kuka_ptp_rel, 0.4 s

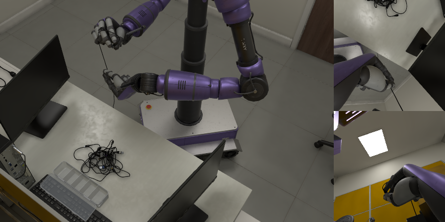R joints 3 4 -44 85 -21 48 73, 474 229 1200, -1 99 13, 53 -11 84, 1, tips 27 66 218, 41 94 220, 10 92 218, -18 74 98, -39 73 89. L joints -23 25 -7 117 59 -49 121, 529 204 977, 53 -85 0, -7 -4 100, 0, tips 26 -72 219, 31 -92 220, 11 -79 110, -18 -75 98, -39 -74 89. Torso joints 765. Camera 471 1529 2286, -12 -62 -78, -98 17 2

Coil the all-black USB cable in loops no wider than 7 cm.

R: PTP_REL {A1 1.86, A2 -0.44, A3 0.23, A4 -2.70, A5 -1.04, A6 4.17, A7 -2.67}
R: GRIP(0.0)
L: PTP_REL {A1 0.00, A2 0.00, A3 0.02, A4 0.06, A5 -0.02, A6 -0.03, A7 0.04}
L: GRIP(0.1)
